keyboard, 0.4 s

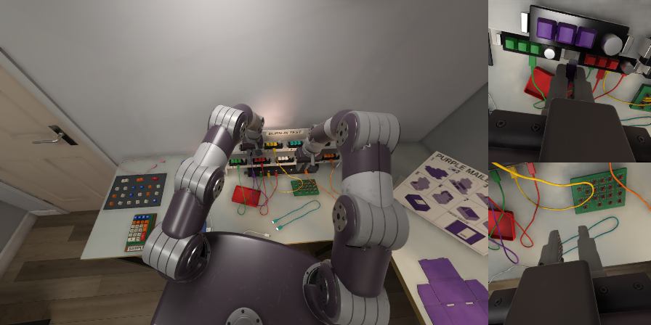R 261 674 463, -1 100 7, 100 0 8, 23. L 33 717 572, -4 100 7, 100 4 8, 11. Base. Camera 904, 0 81 59, 100 0 0

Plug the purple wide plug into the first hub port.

L> a2 w8 x11
